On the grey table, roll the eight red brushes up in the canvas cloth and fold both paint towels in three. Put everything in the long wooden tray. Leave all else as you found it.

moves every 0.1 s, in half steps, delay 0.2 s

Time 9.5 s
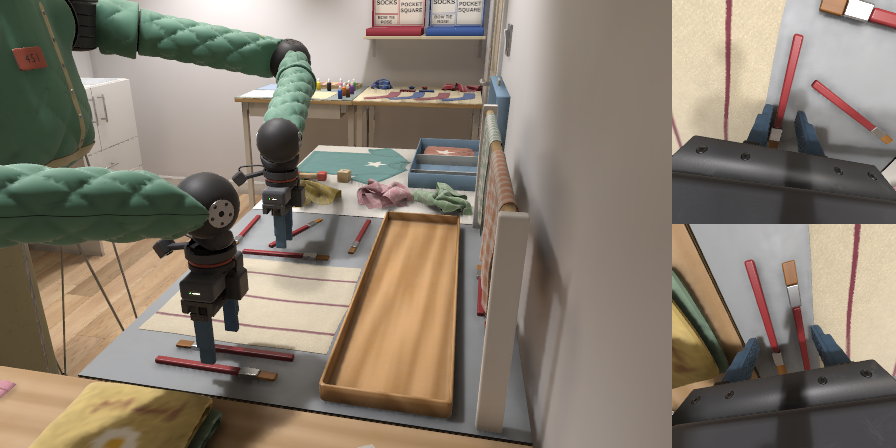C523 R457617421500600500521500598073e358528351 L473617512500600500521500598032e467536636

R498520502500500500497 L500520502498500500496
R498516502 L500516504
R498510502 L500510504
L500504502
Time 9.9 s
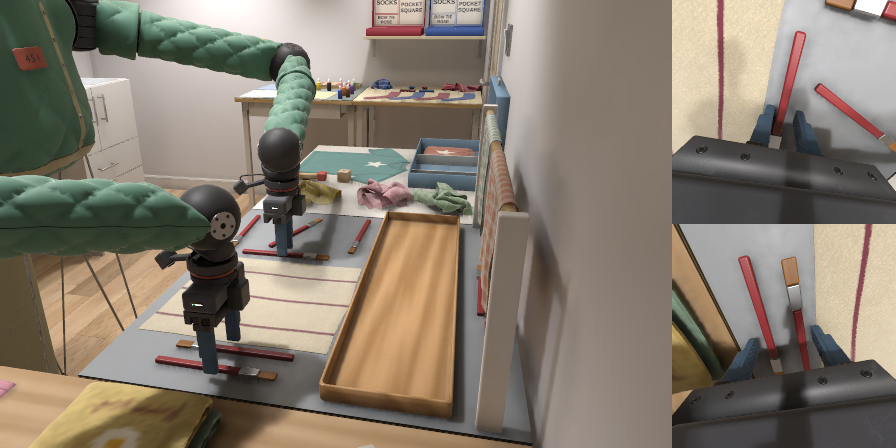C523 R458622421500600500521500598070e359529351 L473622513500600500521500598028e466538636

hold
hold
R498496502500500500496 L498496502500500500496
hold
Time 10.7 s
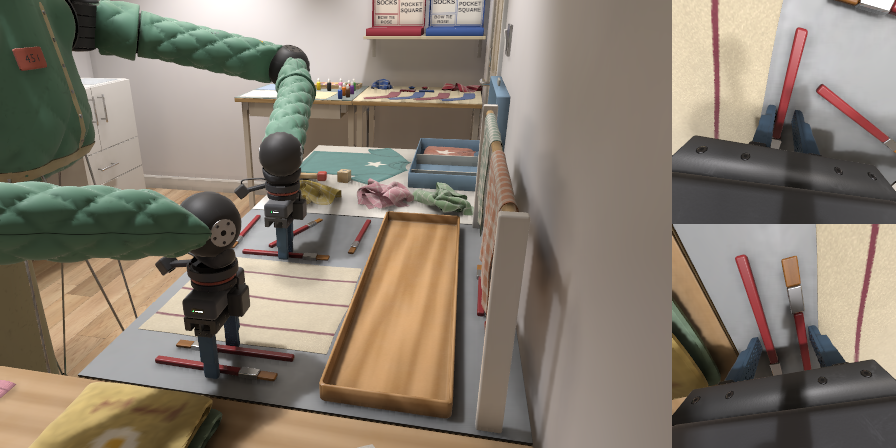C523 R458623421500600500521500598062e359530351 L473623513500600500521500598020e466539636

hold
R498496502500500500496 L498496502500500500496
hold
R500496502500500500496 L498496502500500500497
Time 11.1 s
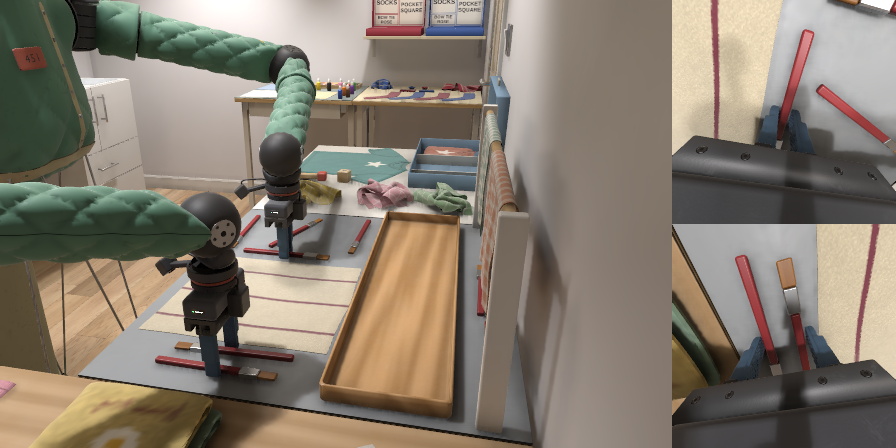C523 R458623421500600500521500598054e359530351 L473623513500600500521500598012e466539636

L498498502
R498496502498500500496 L498498502500500500497
hold
R498496502500500498496
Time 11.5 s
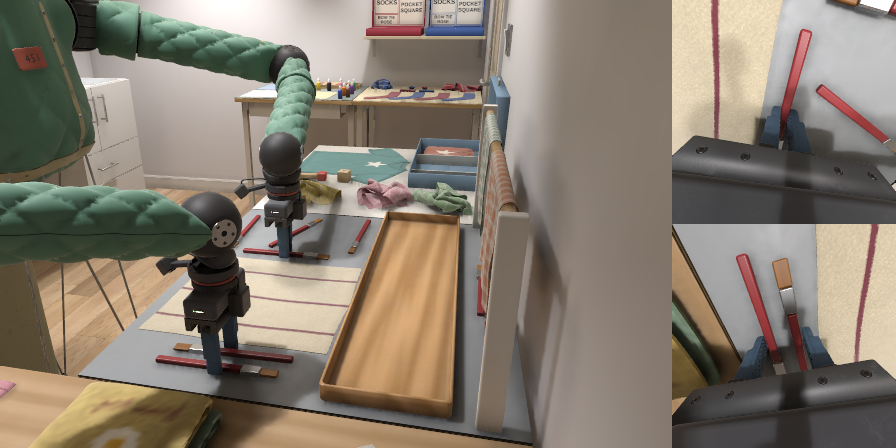C523 R458623421500600500521500598046e359530352 L473623513499600500521500598011e466539636

hold
R498498502500500500496
hold
R498496502500500500496
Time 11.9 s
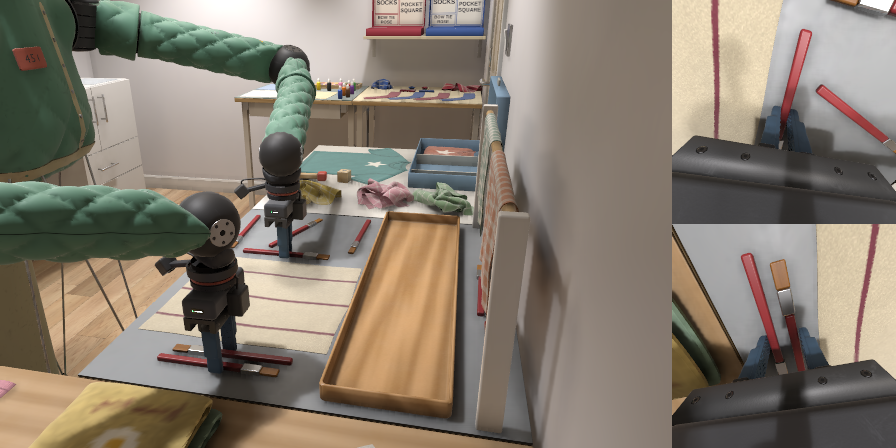C523 R458623421501600500521500598038e359530351 L473623513500600500521500598011e466539636

hold
R498496502500500500496
hold
R500496502500500500496
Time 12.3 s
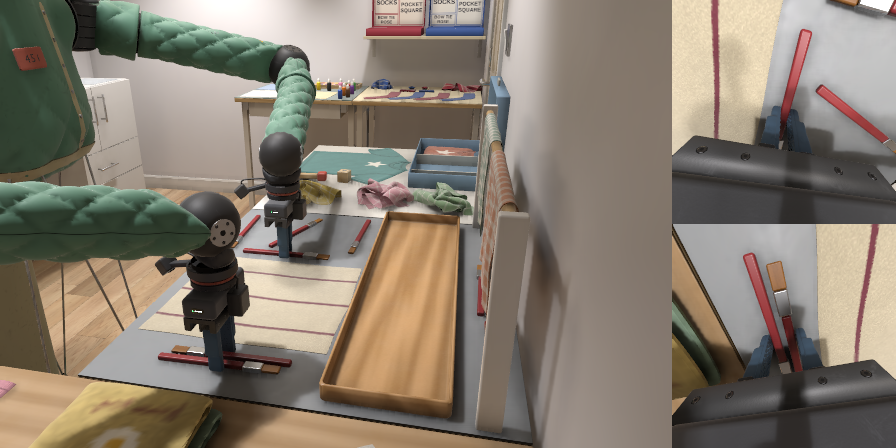C523 R458623421500600500521500598030e359530351 L473623513500600500521500598011e466539636

hold
R498496502500500500496
R498498502
R498498502500500500496
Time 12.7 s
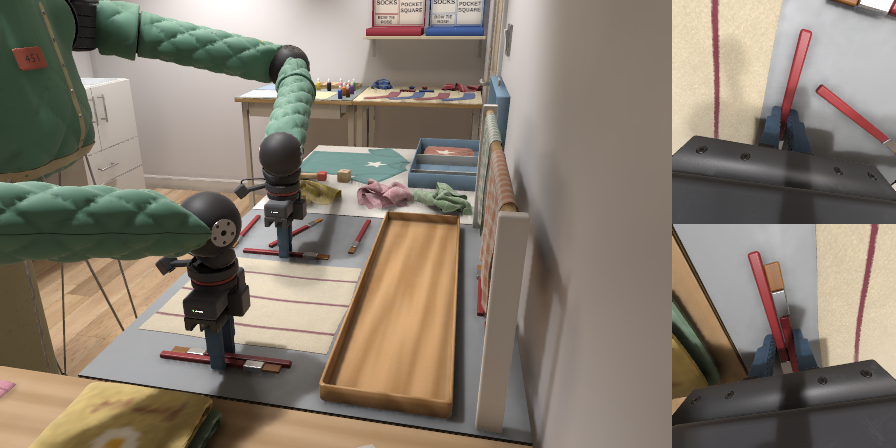C523 R458623421500600500521500598025e359530351 L473623513500600500521500598011e466539636

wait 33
R498490504498502500500 L500490504500498500500
R500480504 L500482506500496500500
R502470508500504500500 L502470508500494498500
R502464508500506500500 L502464512500492498500
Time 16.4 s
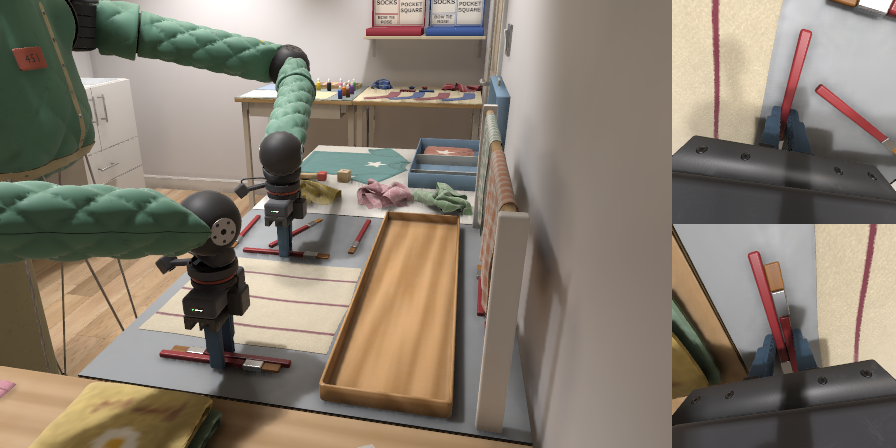C523 R458622422500600499522501598025e359529351 L473622513499600500520500598011e466538636

R500468510500506500500 L502464512500490500500
R502474510500506500500 L502470514500490500500
R504486512500508500500 L504478514500488500500
R506492514500510500500 L504486514500486500500
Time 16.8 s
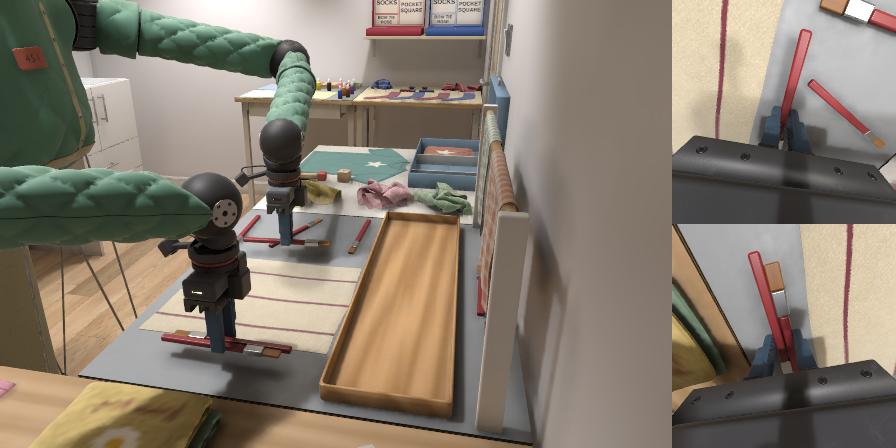C523 R458616423500600500526500597025e359528351 L474615515500600500514500599011e466535639

R506496518500514500500 L504490512500482502500
R506496522500518498500 L504490512500478500500
R506498524500520498500e530504510 L504490514500476500500
R508498526500524500500e534508512 L504490516500474500500
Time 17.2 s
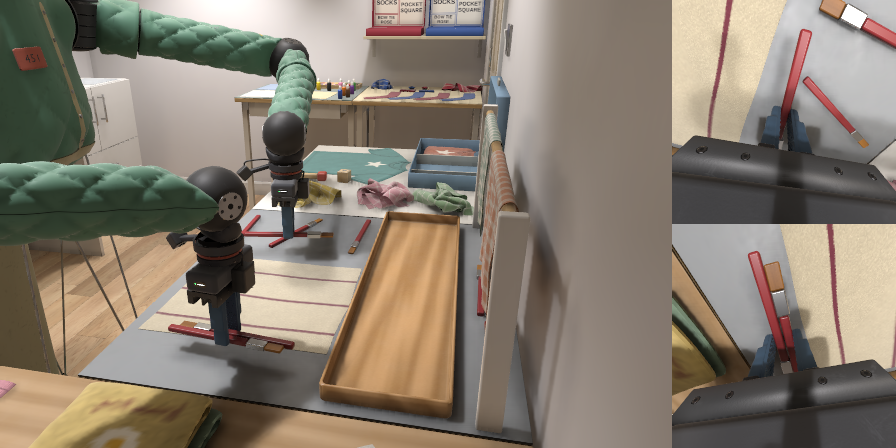C523 R460615426500600500535500594025e362529352 L475613517500600500501500600011e465534641

R510496528500526500500 L506490516500470500500
R508498530500528500500 L506492516500468500500
R510496530500530500500 L504492516500466500500
R512496532500532500500 L504492516500466500500
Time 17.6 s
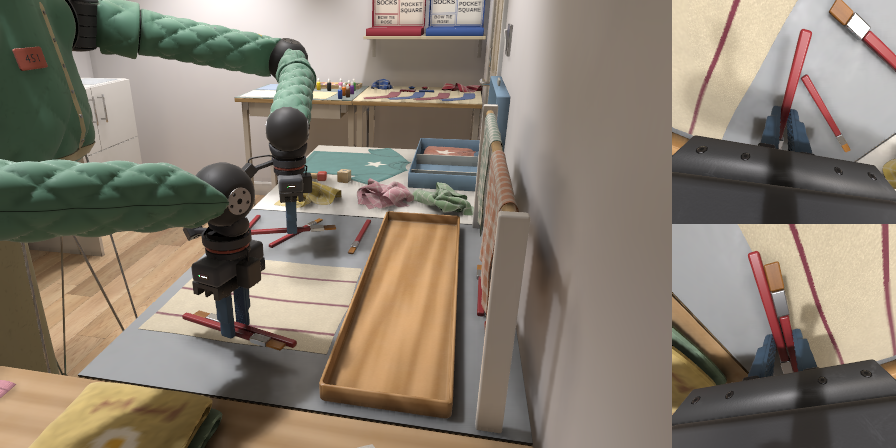C523 R462616432500600500552500586025e367531354 L477612520500600500481500598011e464535644

R512496534500534500500 L506492516498466500500
R512496536500534498500 L506492516498464500500
R512496536500536498500 L506492518500462500500
R514498538500536500500 L506492516500462500500
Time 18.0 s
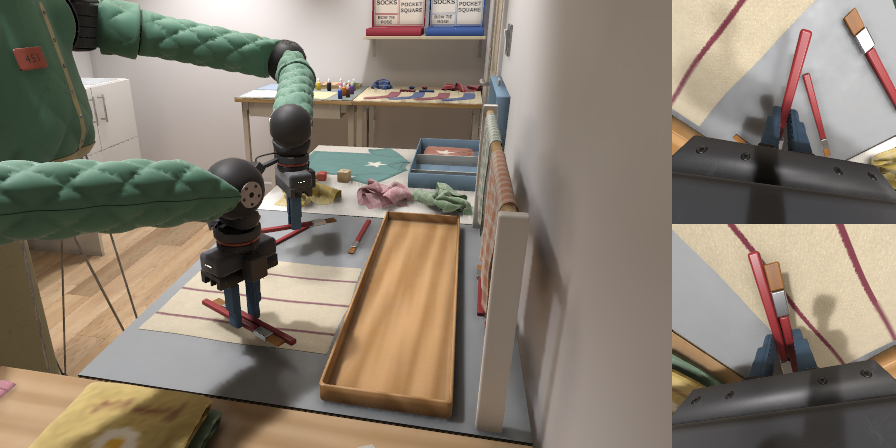C523 R465615439501600500573500569025e372533356 L478611524500600500453500589011e463536648

R514498536500536500500 L506494516500462500500
R514498536500536500500 L506494516500462500500
R512496536500538500500 L504494516500462500500e498502504
R512496536500536500500 L504494516500464500500
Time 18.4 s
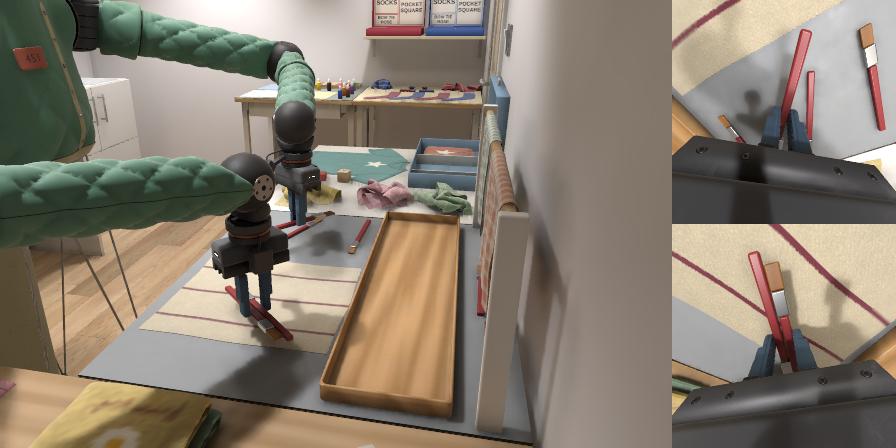C523 R468616445500600500587500550025e378537360 L480610526500600500434500575011e461537651

R512498538500536500500e538516522 L506494514500464500500
R512498536500536500500e538512522 L506494514500464500500
R512496536500534498500 L504494514500466500500
R510498532500532498500 L504494512500470500500
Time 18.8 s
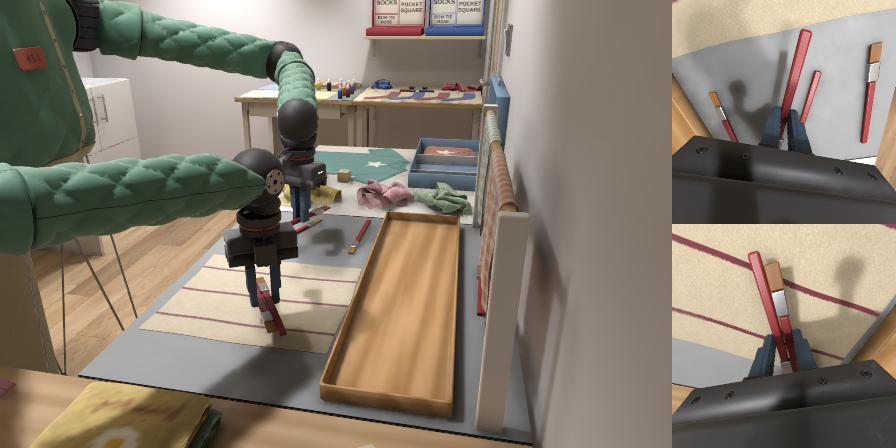C523 R471616453500600500597500526025e384539363 L481609529500600500416500555011e460537653

R510498532500530500500 L504494512500472500500
R510498530500528500500 L504494510500474500500
R510496526500526500500 L502496510500476500500
R508496526500524500500 L502498510500478500500
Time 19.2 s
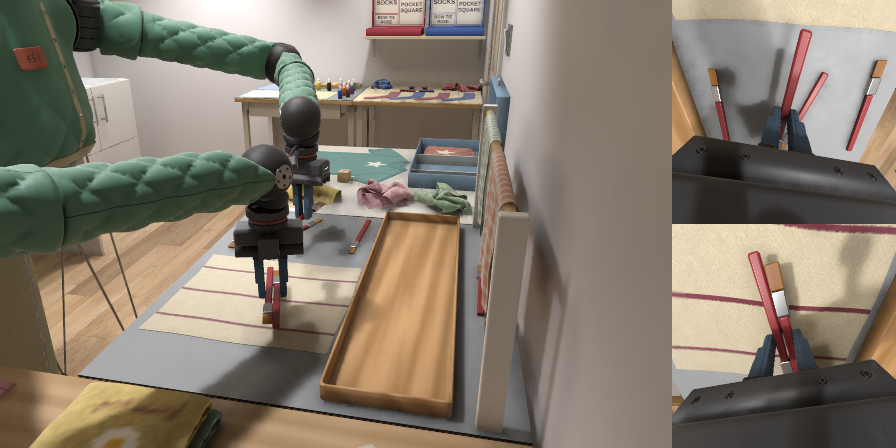C523 R473616459500600500600500504025e389542366 L482609531500600500407500537011e459538655

R508496522500520500500 L500498508500484500500
R506498520498518498500 L500496506500486500500
R504498516498514498500 L500496504500490500500
R502498514500510500500 L500496504500494500500
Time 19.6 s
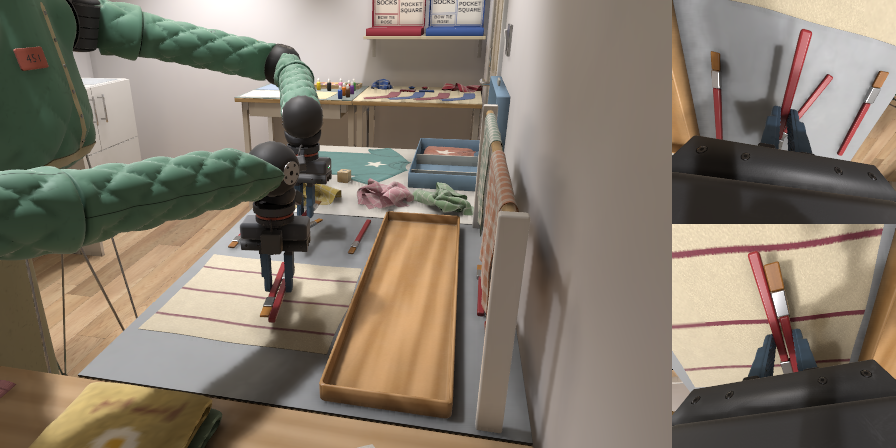C523 R475616463500600500599500489025e392544369 L483609532500600500403500524011e459539656

R504500512500508500500
R502504510500506500500
R502510510500506500500
R502516508
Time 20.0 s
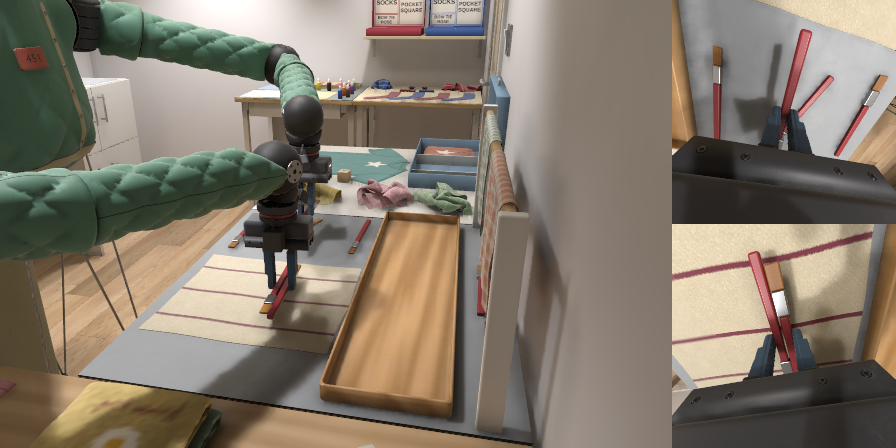C523 R476617465500600499598500482025e394546371 L483609533499600500402500522011e458539656

R500518508500504500500
R500518506 L498498502
R500512504500502500500
R500506504500502500500
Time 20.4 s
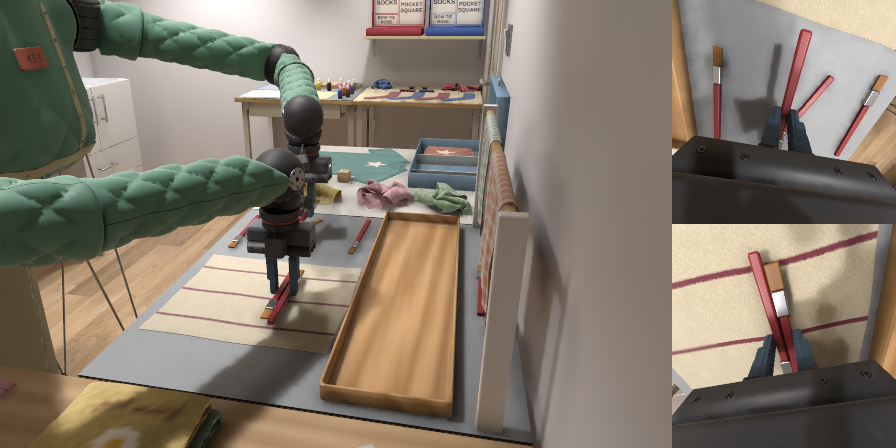C523 R477621467500600500598500479025e395548372 L483609533499600500402500522011e458539656

R498502504
hold
R498496502
hold
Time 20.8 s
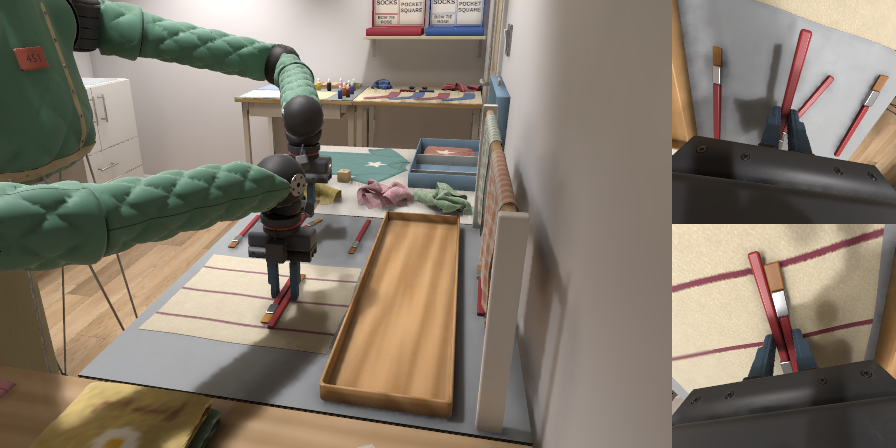C523 R477622467500600500598500479025e395549372 L483609533499600500402500522011e458539656

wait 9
R498496502500500500510
R498496502500500500509
hold
hold
hold
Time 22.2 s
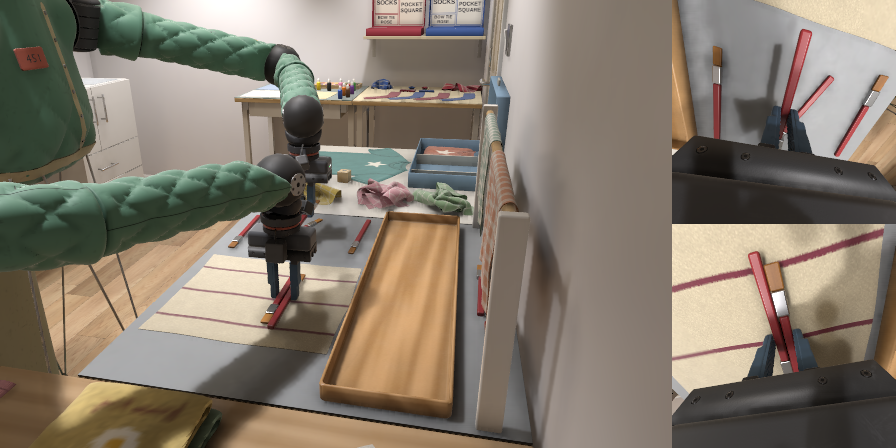C523 R477622467500600500598500479034e395549372 L483609533499600500402500522011e458539656

hold
R498492502
R498484502
R498474502
R498464500
R500462500
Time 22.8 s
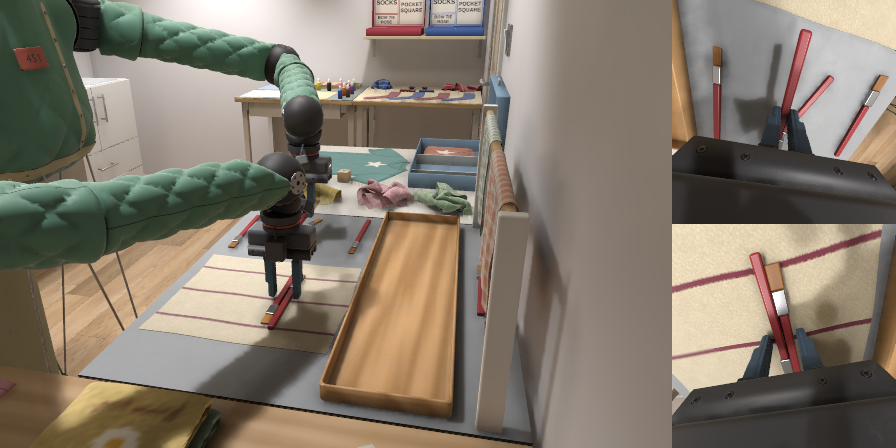C523 R477620467500600500598500479034e395548372 L483609533499600500402500522011e458539656

R500468502
R498478504
hold
hold
